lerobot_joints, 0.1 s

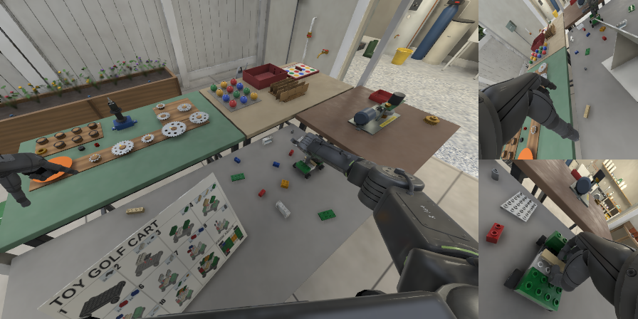R joints 60 34 -78 52 34 -69 95, 629 -386 812, 0 -1 -100, 45 -89 0, 5, tips 15 26 90, 15 51 91, 5 38 54, -9 35 48, -18 35 44. L joints 117 106 -103 117 104 -71 -24, 377 419 1093, 0 0 -100, -82 58 0, 61, tips 13 11 103, 13 -89 104, 6 -36 62, -9 -34 55, -18 -33 50. Torso joints 767. Base. Head -4 49. Camera 131 -5 1434, 66 -5 -75, -7 -100 0
{"right_j1.pos": 59.6, "right_j2.pos": 34.5, "right_j3.pos": -78.2, "right_j4.pos": 51.8, "right_j5.pos": 33.9, "right_j6.pos": -68.9, "right_j7.pos": 95.0, "right_grip.pos": 6, "right_thumb_x.pos": 14.6, "right_thumb_y.pos": 26.2, "right_thumb_z.pos": 89.9, "right_index_x.pos": 15.1, "right_index_y.pos": 50.6, "right_index_z.pos": 91.1, "right_middle_x.pos": 5.5, "right_middle_y.pos": 37.5, "right_middle_z.pos": 53.7, "right_ring_x.pos": -8.8, "right_ring_y.pos": 35.1, "right_ring_z.pos": 48.3, "right_little_x.pos": -18.2, "right_little_y.pos": 34.5, "right_little_z.pos": 44.0, "left_j1.pos": 117.1, "left_j2.pos": 106.0, "left_j3.pos": -102.9, "left_j4.pos": 117.0, "left_j5.pos": 104.3, "left_j6.pos": -71.0, "left_j7.pos": -24.2, "left_grip.pos": 76, "left_thumb_x.pos": 13.0, "left_thumb_y.pos": 10.9, "left_thumb_z.pos": 103.0, "left_index_x.pos": 12.9, "left_index_y.pos": -89.2, "left_index_z.pos": 103.8, "left_middle_x.pos": 5.6, "left_middle_y.pos": -36.5, "left_middle_z.pos": 62.0, "left_ring_x.pos": -8.6, "left_ring_y.pos": -34.2, "left_ring_z.pos": 55.1, "left_little_x.pos": -18.3, "left_little_y.pos": -32.9, "left_little_z.pos": 50.0, "t1.pos": 766.5, "forward.pos": 0.0, "left.pos": 0.0, "turn_left.pos": 0.0, "pan.pos": -4.3, "tilt.pos": 48.8}

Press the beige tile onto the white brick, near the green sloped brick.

{"right_j1.pos": 59.6, "right_j2.pos": 34.3, "right_j3.pos": -78.2, "right_j4.pos": 51.3, "right_j5.pos": 33.9, "right_j6.pos": -68.6, "right_j7.pos": 94.9, "right_grip.pos": 0, "right_thumb_x.pos": 15.5, "right_thumb_y.pos": 29.1, "right_thumb_z.pos": 88.9, "right_index_x.pos": 16.0, "right_index_y.pos": 45.1, "right_index_z.pos": 88.4, "right_middle_x.pos": 5.5, "right_middle_y.pos": 37.6, "right_middle_z.pos": 53.7, "right_ring_x.pos": -9.0, "right_ring_y.pos": 35.3, "right_ring_z.pos": 48.1, "right_little_x.pos": -17.7, "right_little_y.pos": 33.7, "right_little_z.pos": 44.6, "left_j1.pos": 117.1, "left_j2.pos": 105.9, "left_j3.pos": -102.9, "left_j4.pos": 117.0, "left_j5.pos": 104.3, "left_j6.pos": -71.0, "left_j7.pos": -24.1, "left_grip.pos": 76, "left_thumb_x.pos": 13.0, "left_thumb_y.pos": 11.0, "left_thumb_z.pos": 103.0, "left_index_x.pos": 13.0, "left_index_y.pos": -89.2, "left_index_z.pos": 104.1, "left_middle_x.pos": 5.6, "left_middle_y.pos": -36.5, "left_middle_z.pos": 61.2, "left_ring_x.pos": -8.6, "left_ring_y.pos": -34.2, "left_ring_z.pos": 54.4, "left_little_x.pos": -18.0, "left_little_y.pos": -32.9, "left_little_z.pos": 50.1, "t1.pos": 766.5, "forward.pos": 0.0, "left.pos": 0.0, "turn_left.pos": 0.0, "pan.pos": -4.3, "tilt.pos": 48.8}
